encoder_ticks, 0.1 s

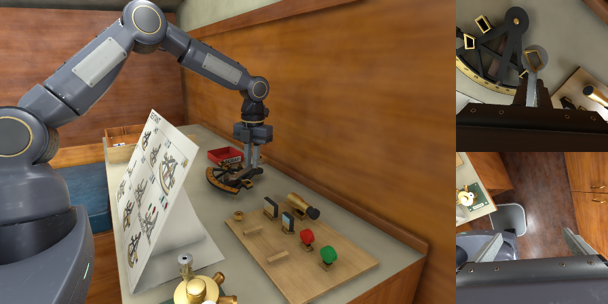R joints 12 -12 5 94 -19 95 -10, 300 -352 395, 0 0 -100, 0 -100 0, 110. L joints 13 46 -5 68 -17 63 34, 564 372 103, -3 -2 -100, 69 -72 -1, 15. Torso joints 583. Base. Camera 365 -324 406, 17 92 -34, 98 -19 -3
2186,1911,2102,3114,1833,3132,1938,110,2197,2572,1989,2819,1857,2767,2440,15,583,0,0,2048

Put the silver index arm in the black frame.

2186,1911,2103,3115,1832,3132,1938,110,2256,2591,2009,2777,1839,2764,2291,0,583,0,0,2048
